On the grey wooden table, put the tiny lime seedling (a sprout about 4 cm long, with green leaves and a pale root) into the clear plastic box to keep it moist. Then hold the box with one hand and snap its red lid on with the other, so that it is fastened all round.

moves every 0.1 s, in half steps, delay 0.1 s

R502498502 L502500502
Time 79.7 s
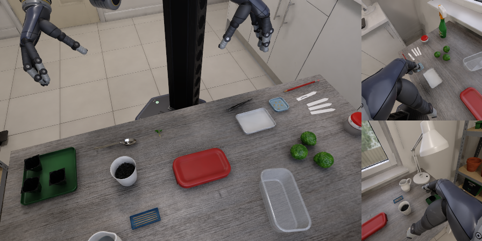C553 R430587361562570464449501414096t515488623i521606624m504606625r487607622l472604602e433593465 L540586377488594468403482485096t515512623i521394624m504394625r487393622l472396602e473568443

Lt500501499i500498499
Lt500508497i500491496m500495498r500498499
Lt499515492i500484491m500490494r500492495l499495497
Lt501520487i500478485m500481487r500485490l499489492
Lt502517486m500481486r500483488l498482484
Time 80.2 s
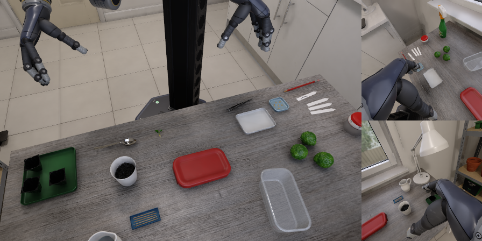C553 R430587361562570464449502414096t515488623i521606624m504606625r487607622l472604602e432593465 L540586377488594468403483485096t515519620i521389622m504389623r487391620l472395602e473568443

Lt500510491i500490490l499487487
Lt499506494i500495494m500493494r500492494
Lr500494495l499496495
Lm500499499l499497496
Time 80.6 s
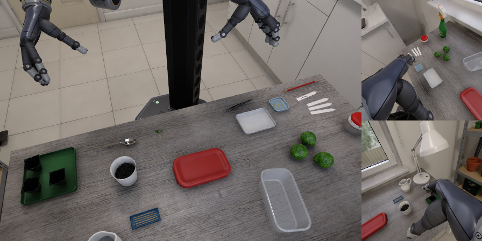C553 R430587361562570464449502414096t515488623i521606624m504606625r487607622l472604602e432593465 L540586377488594468403483485096t515536607i521371608m504371609r487374608l471380589e473568443

Rm500498500 Ll499495495
Ri498500500m500481499r500489501l500498501
Ri496500500m500456485r500458494l502476507
Ri495500500m502444462r502436467l506446496
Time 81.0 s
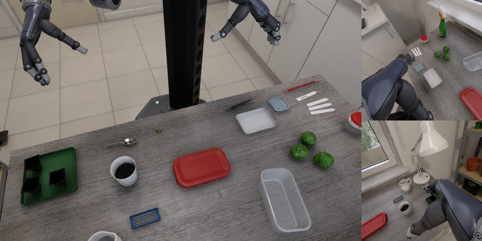C553 R430587361562570464449502414096t515488623i521606624m504601625r487604622l472604603e432593465 L540586377488594468403483485096t515536606i521370607m504369608r487369605l470376585e473568443

Rm502458456r503449447l507439468
Ri498500500m502482468r502476456l504462454
Rl502488463
Rm500499494l500500483
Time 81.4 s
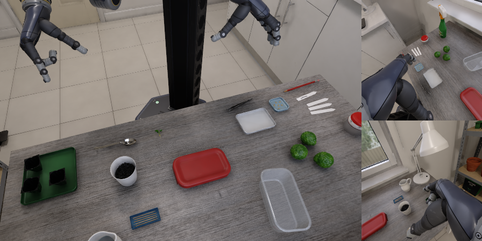C553 R430587361562570464449502414071t515488623i516604624m506544582r490540574l478538577e432593465 L540586377488594468403483485096t515536606i521370607m504370608r487369605l469375583e473568443

Rt500501500i500499500m500500496r500501495l501500494 Lt500499501i500501501m500501501r500501501l500500501
R504502501497496504500t500509501i500491501 L503500496t500492507i500509508m500510508r500509508l502507508
R510504502495490507500t500513501i500488501 L506502489498500500500t500488509i500512510m500512510r500512510l503510511
R520506503490482513500t500514499i499485495 L509506481496500497500t500489509i500512510m500512510r500512510l502511511
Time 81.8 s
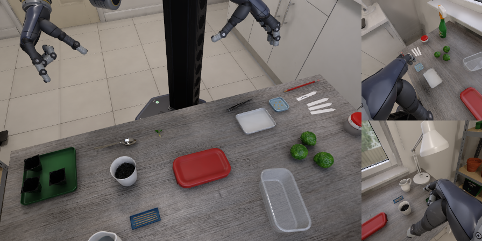C553 R431587361562570465450500413067t515490624i516602625m506544575r490540567l479539560e433593465 L540586377488594468403483485096t515535608i521372609m504372610r487371607l470377585e473568442

R528510502485474518500t500512493i500486489 L512508474495500495500t500492506i500506505m500505504r500506504
R534514503480468523500t500513486i501486483 L515510466493502495500t500495503i500505503m500505503r500505503
R538516504478464525500t500511485i501489488 L517512458491502495500m500502500
R540516504480464525500t501512489i501490494 L517514454491500495500i500508503m500505501
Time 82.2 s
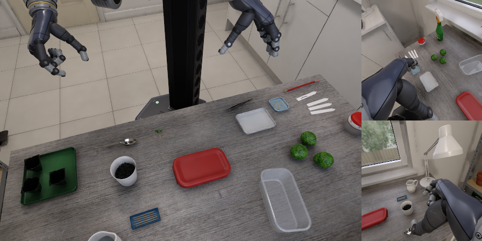C553 R436589362558575468468485407039t515509618i516581614m506544575r490540566l479539559e433594468 L542588371490593465402485487096t515522618i521384618m504383619r487383616l472388597e475571439

R538514504480464527500t502512494i501490498 L520514452491500493500t500505497i500501501m500501501
R538516504478462527500i500494500 L520514450489502492500t500501500
R538516506478462525500t500503499i500495500 L520512450489502492500t500491503i500503501m500501500
R538516506478464525500i500497500 L520512452491500493500t500477507i500511503m500506501
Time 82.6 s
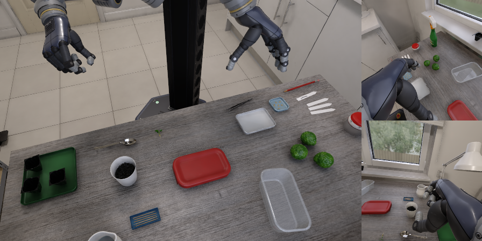C553 R444593362551581471499467406018t517523606i517569608m506544575r490540566l479539559e433594470 L547591359495591459401489488096t515524617i521387620m504386621r487385617l472388597e478574434

R540514506478464527500 L520514450491500493500t500498501i500501500m500501500
R540516506480462527500t500503500 L520514450489502492500t500507498i500494498m500498500
R538516504480462527500t501504500 L520514450489502494500
R538516504478462525500t500501500i500497499m500500499 L520514452489502494500
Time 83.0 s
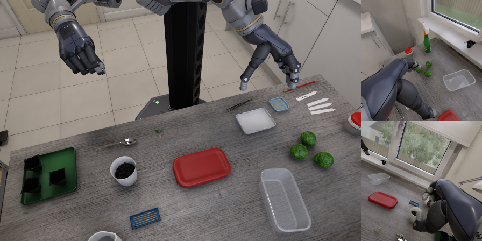C553 R452597363543586471533455417017t516524606i517567608m506544575r490540566l479539559e433594469 L551594348500588453401494490096t515515621i521390621m504388621r487385617l472388597e481578429

R538516506478464525500t500505498i501494497m500500497r500500497l500501498 L520514452491500493500
R537516508480464527500t500501499i500498499m500500499r500500499l500501500 L518514450491500493500
R538516506480462527500t501501501i500502501m500500501r500500501l500500501 L518514452489502492500
R538516506478462525500 L520514452489502492500
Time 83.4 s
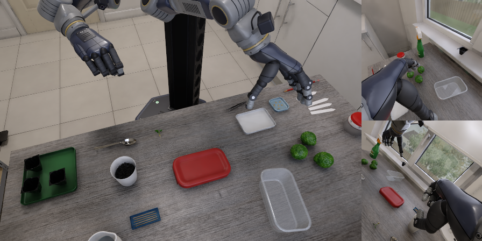C553 R460601364534588468563453438010t517528605i518563606m506544572r490540565l479540558e432594467 L555598336503585447400498491096t515520619i521386620m504386621r487385617l472388597e485581423

R537516508480464525500r500500501 L520512450489502492500
R537516508480464527500 L520512450489500494500
R538516506478464527500 L518514452491500495500
R538516506478462525500 L517514456491502493500
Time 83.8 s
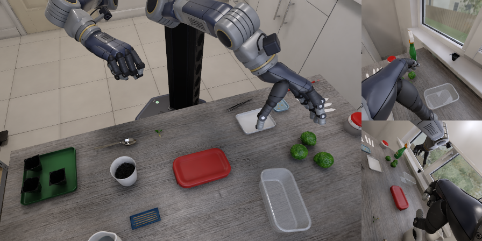C553 R468605365526589462585460466013t518527607i518566608m506544574r490540566l479539560e431593463 L560601325507580440400503492096t515520619i521386620m504386621r487385617l472388597e489582418

R536516506480462525500 L517512458491502493500
R533516507482466524500 L513510466493500495500
R529514507482472522500 L511506471492500497500
R521510507487478516500 L509504479494500497500
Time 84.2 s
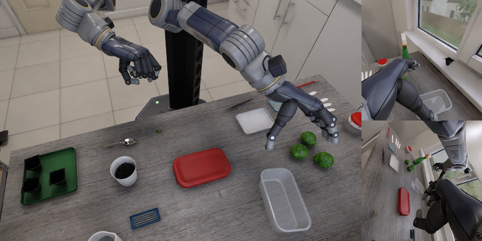C553 R476609365521587455597475497013t518527607i518566608m506544574r490540566l479539560e431592458 L564604315510576436401507492096t515520619i521386620m504386621r487385617l472388597e491583412

R513506506493486509500 L506502487496500497500
R508502503495492503500 L503500494
R502500502498498502500
hold
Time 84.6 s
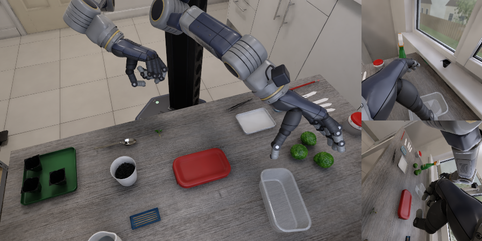C553 R479610366520585451598483511013t518527607i518566608m506544574r490540566l479539560e430591457 L565605311511574434401508492096t515520619i521386620m504386621r487385617l472388597e492582409

R499498504500500500500
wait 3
R499498504 L499498504
hold
R499498504
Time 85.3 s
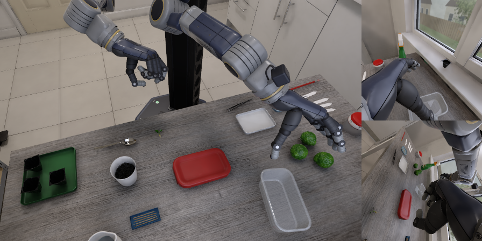C553 R479610366519585451598484511013t518527607i518566608m506544574r490540566l479539560e430592457 L565605311511574434401509492096t515520619i521386620m504386621r487385617l472388597e492582409

L499498504
hold
R500500502
R500508502e502508498 L500506502e500510500
R500522502e502522498 L500520502e500524500
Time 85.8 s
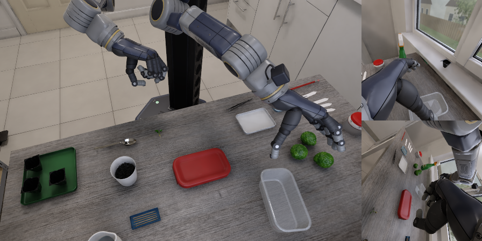C553 R479610366519585451598484511013t518527607i518566608m506544574r490540566l479539560e430592457 L565605311511574434401508492096t515520619i521386620m504386621r487385617l472388597e492583410

R500536502e500536498 L500536502e500536500
R500546502e500542500 L500546502e502542502
R500548502e500542502 L500548502e502544502
R500546502e500540500 L499544504e500542502
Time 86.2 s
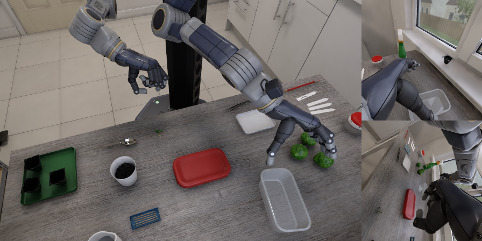C553 R479620366519585451598484511013t518527607i518566608m506544574r490540566l479539560e431598457 L565614311511574434401508492096t515520619i521386620m504386621r487385617l472388597e493590410

R500540502e498540500 L499540504e500540500
R499536504e498540498 L500536502e498540500
R500538502e500540498 L500538502e498540498
R500538502e500540498 L500538502e498540500
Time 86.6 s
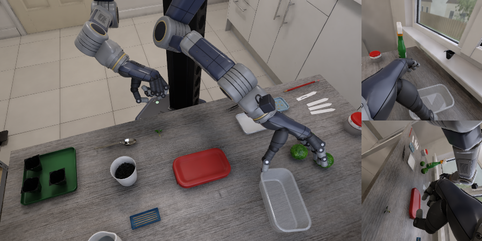C553 R479629366519585451598484511013t518527607i518566608m506544574r490540566l479539560e431607457 L565623311511574434401509492096t515520619i521386620m504386621r487385617l472388597e493599410

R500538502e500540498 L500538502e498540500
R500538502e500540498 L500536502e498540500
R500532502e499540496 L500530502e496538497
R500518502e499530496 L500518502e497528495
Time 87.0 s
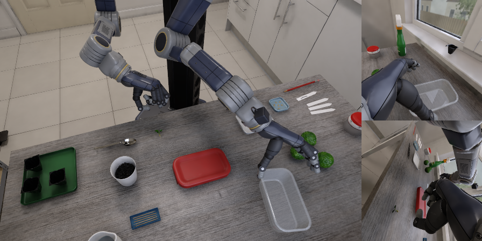C553 R479638366519585451598484511013t518527607i518566608m506544574r490540566l479539560e431616457 L565632311511574434401509492096t515520619i521386620m504386621r487385617l472388597e493608410

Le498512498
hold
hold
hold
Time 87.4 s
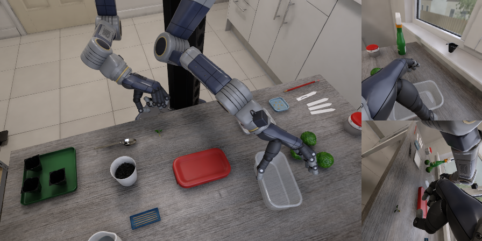C553 R479639366519585451598484511013t518527607i518566608m506544574r490540566l479539560e431620457 L565633311511574434401509492096t515520619i521386620m504386621r487385617l472388597e492611410

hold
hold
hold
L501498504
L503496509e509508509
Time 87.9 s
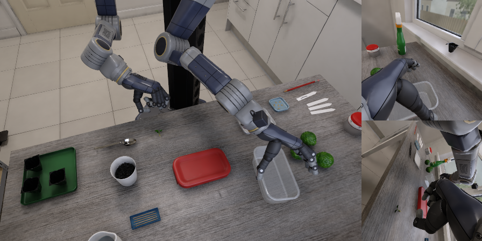C553 R479639366519585451598484511013t518527607i518566608m506544574r490540566l479539560e431620457 L565633311511574434401509492096t515520619i521386620m504386621r487385617l472388597e492611410

L504496513498498498500e525518520
L505496519e540528531
L506496525498498500500e555532539
L504498529e566532547
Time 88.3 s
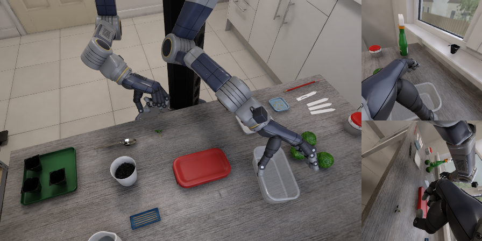C553 R479639366519585451598484511013t518527607i518566608m506544574r490540566l479539560e431620457 L566633314513574434401510491096t515520619i521386620m504386621r487385617l472388597e498615414

L499502530498500500500e571528548
L495504532e572524548
L493506531502500502500e568516541
L494506527e558510531
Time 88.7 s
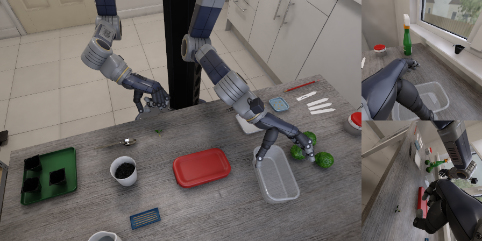C553 R479639366519585451598484511013t518527607i518566608m506544574r490540566l479539560e431620457 L566633320513573433401510491096t515520619i521386620m504386621r487385617l472388597e513622425

L497506522502502500500e541504523
L496504514502502500500e522502514
Le508500503
L499498504
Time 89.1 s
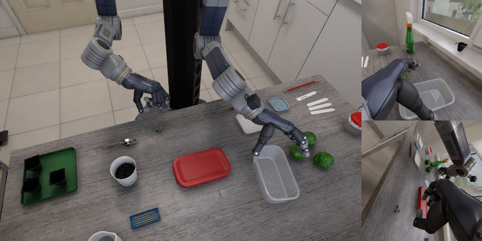C553 R479639366519585451598484511013t518527607i518566608m506544574r490540566l479539560e431620457 L565635324512574434401509491096t515520619i521386620m504386621r487385617l472388597e523623431

hold
hold
R500502502504500501500 L500504500t500495503i500506503m500504503r500504503l500507505
R500506498508498503500 L498512498t500493504i500506504r500505503
R503512494515498506500 L499518496500502500500i500506504m500505503r500506503
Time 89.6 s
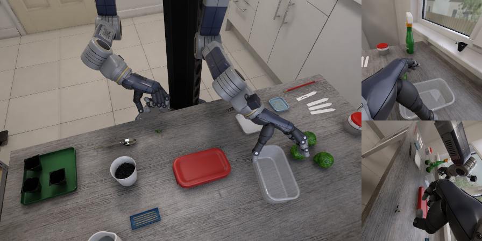C553 R479639366519585452598484510013t518527607i518566608m506544574r490540566l479539560e431620456 L565635324512574434401509491096t515520619i521387620m504387621r487386618l472390598e523623431

R505518491521496509500 L499520494t500495502i500502501m500501500r500505502
R506524487527494510500 L499520496t500490503i500505502m500503501
R506526487531494511500 L498520498t500499500i500501500m500503501
R506528487530496513500 L500520500t500501500
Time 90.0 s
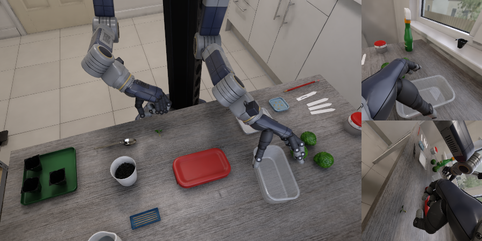C553 R480644364515593466599488512013t518527607i518566608m506544574r490540566l479539560e430617447 L565640322512574434401509492096t515512623i521395624m504391624r487393621l472395602e523623431

R506528485530496513500 L499520504
R506528485530494513500 L499520504
R506528485530494513500 L500520502
R506532487528494513500 L500518502
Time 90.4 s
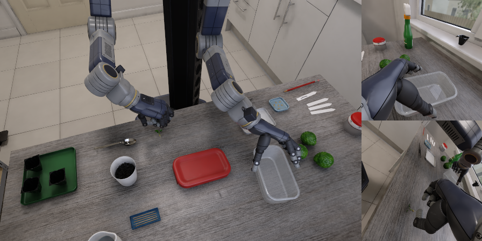C553 R481651361506599490599495513013t518527607i518566608m506544574r490540566l479539560e432608432 L565645322512574434401509492096t515512623i521398625m504394625r487393621l472395602e525623432

R506536489525496510500 L499518504
R503536494515498506500 L499520504
R500534500 L500518502
R497532504500500500500 L499514504
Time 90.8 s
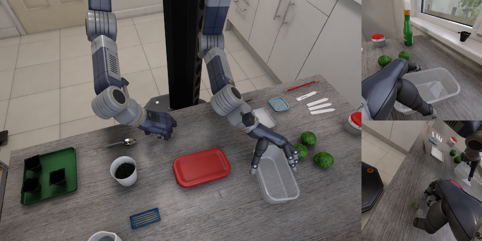C553 R482658359499600508599500516013t518527607i518566608m506544574r490540566l479539560e438597420 L565649322512574434401509492096t515513623i521398625m504394625r487393621l472395602e526623432

R499524504 L500514502i499496499
R500514502 L500514502t499498501
L500508502t498497501
Rt499500500
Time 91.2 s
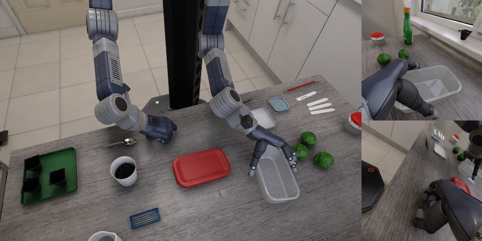C553 R482663359499600508599500516012t518528606i518566608m506544574r490540566l479539560e439595419 L565651322512574433401509492096t516514622i522393624m504394625r487393621l472395602e527623432

Ri499501500 Lt498496501
Rt499504500i500496500 Li499502501
Rt499505500 Lt497496501i499503501
R500502502
Ri500496501 Lt499497501i499504502r500505500l500504502
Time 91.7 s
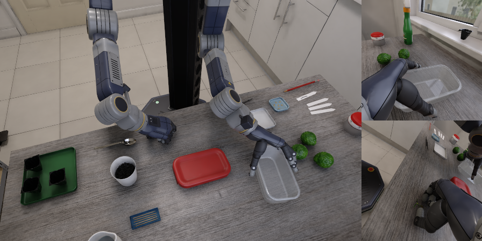C553 R482663359499600508599500516007t517531606i518563607m506544574r490540566l479539560e439595419 L565651322512574434401509492096t516513623i521392623m504394625r487393621l472395602e527623432

Ri500496501 Lt500492502i499505502m500501500
Rt500501500i500496500 Lt500488503i499506502m500502500
Rt500502500i500495500 Lt500490503
Rt500503500i500495500 Lt499496501i499505502
